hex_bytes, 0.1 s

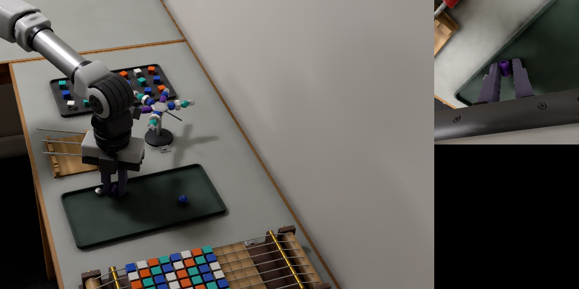R -139 911 953, 0 100 1, 99 0 -14, 19. Base. Camera 930, 5 64 77, 100 -7 0

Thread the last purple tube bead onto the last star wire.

800800800800800800FFF800800800
